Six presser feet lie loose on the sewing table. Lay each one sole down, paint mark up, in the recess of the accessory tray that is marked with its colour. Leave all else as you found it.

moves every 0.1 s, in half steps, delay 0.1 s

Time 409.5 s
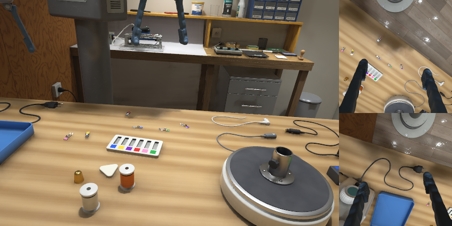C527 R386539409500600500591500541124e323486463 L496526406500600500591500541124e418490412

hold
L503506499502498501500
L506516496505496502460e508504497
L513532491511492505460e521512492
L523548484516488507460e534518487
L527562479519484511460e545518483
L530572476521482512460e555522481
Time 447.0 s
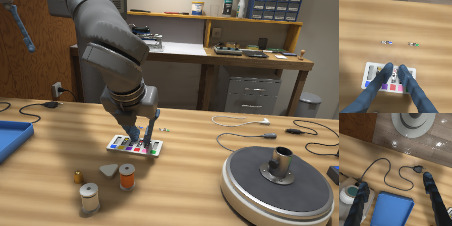C527 R386539409500600500591500541124e323486463 L488575366509587549598500482012e447484402

L509484515498480499500
L516484527498466499500
L520486538497452501500
L525490547497440501500
L529494548496432500500e524474496
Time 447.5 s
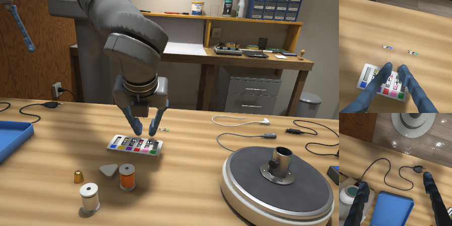C527 R386539409500600500591500541124e323486463 L491572371499587549600500502016e448481402

L528496550496430498500e526476496
L530500551496430498500
L530502549498432499500
L528506546498436499500
L525512538498446499500
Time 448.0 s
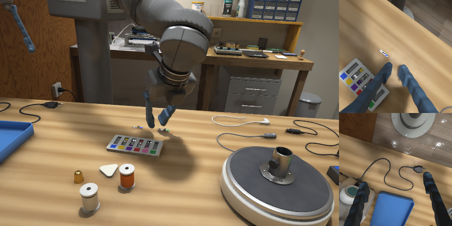C527 R386539409500600500591500541124e323486463 L496572381478589540587500548016e452476401

L518516528498460499500
L510516518500476500500
L505514509500488500500
hold
hold
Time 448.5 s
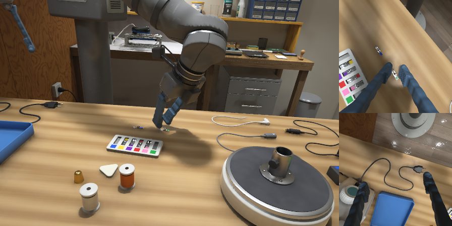C527 R386539409500600500591500541124e323486463 L499575385469589534574500567016e455478401

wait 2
L500506500
L500510500
L499516502
L499516502500504500500
L501514503500516500500e498504499
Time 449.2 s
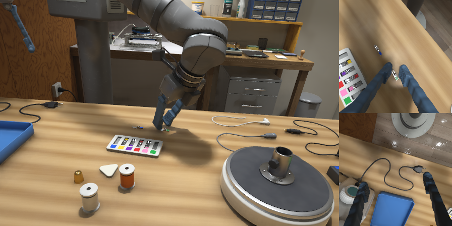C527 R386539409500600500591500541124e323486463 L499577386469589534574500567016e456480401

L502508501500534500500e491500500
L505504502500556500500e479496502
L507502503500574500500e466496502
L508502501500584500500e454494503
L509502500500590500500e447492506
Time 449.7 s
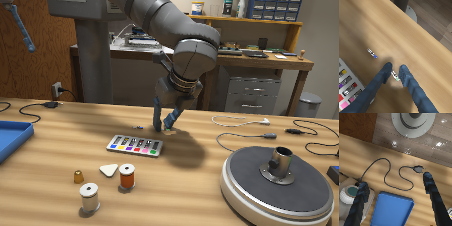C527 R386539409500600500591500541124e323486463 L500578386479589540589500546016e453479401

L509502500500592500500e439490508
L509502500501592498500e434488510
L508502497500592500500
L509502495500590500500
L506502496500580500500
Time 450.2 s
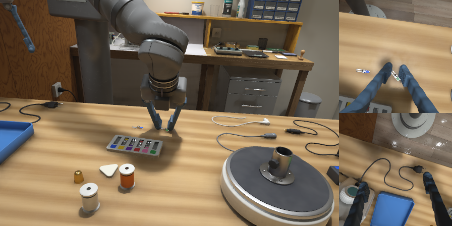C527 R386539409500600500591500541124e323486463 L502578386507589545599500485016e442477403

L504500495501564498500
L500498496501532498500
L499494497501500498500
L498488499500466500500e528500491
L497486501500438500500e550502486
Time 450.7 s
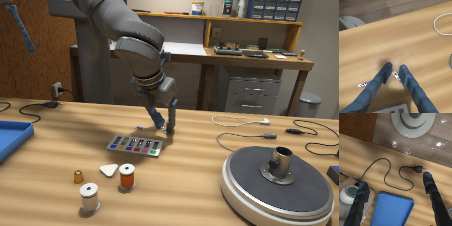C527 R386539409500600500591500541124e323486463 L503578386523589539587500450016e433475405

L493486501500416500500e569506483
L491490500502400501500e577510485
L492492499502402501500
L492496499499410502500
L495498498499434502500
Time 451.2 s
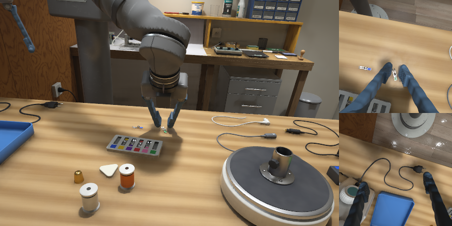C527 R386539409500600500591500541124e323486463 L501575386499589545600499503016e445477402

L495498498499456502500
hold
L498500499500490500500
L500500500
hold
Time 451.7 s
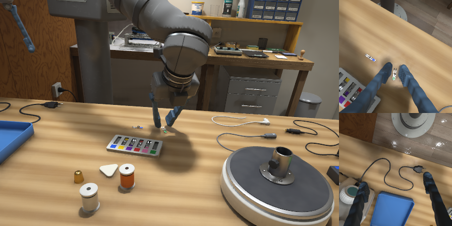C527 R386539409500600500591500541124e323486463 L500575386485589543594500533016e451478401

hold
L501506498
L501512498500500500496
L503516499
L503518499
L502518501
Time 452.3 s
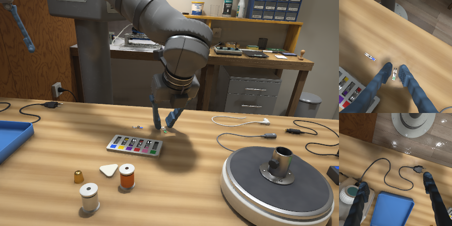C527 R386539409500600500591500541124e323486463 L501576385485589543594500534016e451479401

L500518500
hold
hold
L498510499500500500496
hold
